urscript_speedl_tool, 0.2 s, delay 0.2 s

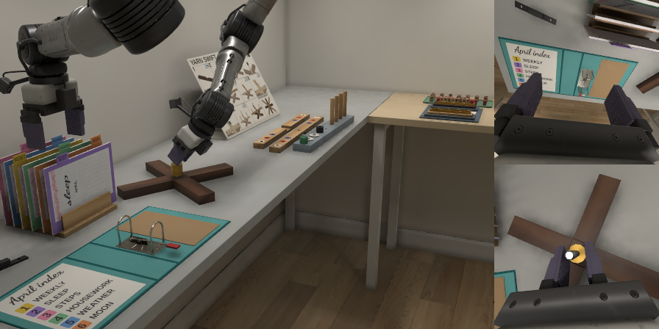R -186 437 1390, -58 76 29, 44 0 90, 26. L -371 280 1034, 0 100 0, 44 0 90, 94. Base. Camera 518, -1 32 95, 100 2 0

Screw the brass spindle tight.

speedl(in_tool([0.004, 0.002, 0.001, 0.10, -0.20, -0.12]), a=5) # right
rq_move(186) # right
speedl(in_tool([0.000, 0.000, 0.000, 0.00, 0.00, 0.00]), a=5) # left
rq_move(0) # left
set_base([0.000, 0.000, 0.00])
